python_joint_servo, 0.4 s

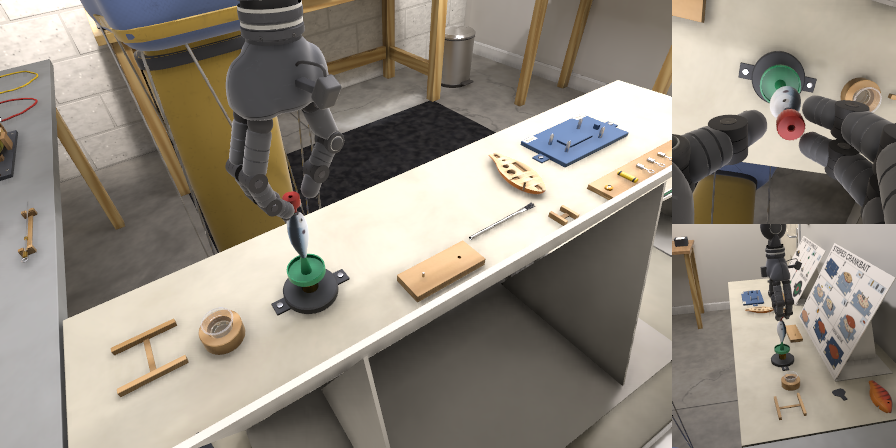R joints 117 18 -131 118 -56 8 -97, 651 -77 191, 2 -8 -100, 17 -98 8, 25, tips 0 -24 176, 15 23 178, -15 23 178. Torso joints 829. Base. Camera 1037 -197 484, -68 30 -66, 48 87 -10
arm.servo_j([2.039, 0.318, -2.279, 2.058, -0.974, 0.135, -1.697])
arm.gripper.move(0.025)
arm.move_thumb(0.000, -0.024, 0.176)
arm.move_index(0.015, 0.023, 0.178)
arm.move_middle(-0.015, 0.023, 0.178)
torso.move(0.829)
base.move(0.000, 0.000, 0.000)

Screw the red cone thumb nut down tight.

arm.servo_j([2.018, 0.356, -2.246, 2.087, -0.995, 0.073, -2.360])
arm.move_thumb(0.000, -0.025, 0.177)
